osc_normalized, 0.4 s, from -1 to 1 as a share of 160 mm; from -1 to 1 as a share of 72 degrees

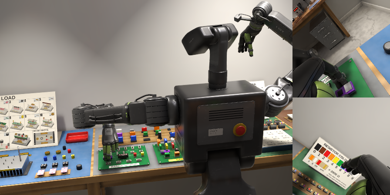R 424 -284 469, 0 0 -100, 100 0 0, 96, tips 15 -12 123, 21 106 124, 4 106 125, -13 107 122, -28 104 102. L 357 413 26, -4 1 -100, 100 0 -4, 15, tips 16 -32 124, 23 -62 126, 9 -63 125, -10 -43 56, -22 -42 51. Base. Camera -997 371 753, 94 -11 -31, -13 -99 -5

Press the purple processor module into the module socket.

[0.000, 0.005, 0.001, 0.000, 0.000, 0.000, -1.00, 0.000, 0.000, 0.000, 0.000, 0.000, 0.000, 0.000, 0.000, 0.000, 0.000, 0.000, 0.000, 0.000, 0.000, 0.000, 0.003, 0.004, 0.066, 0.003, -0.004, 0.000, 0.51, 0.002, 0.038, 0.002, -0.003, -0.042, 0.003, 0.005, -0.035, 0.002, 0.000, 0.000, 0.000, 0.000, 0.000, 0.000, 0.000, 0.000, 0.000]
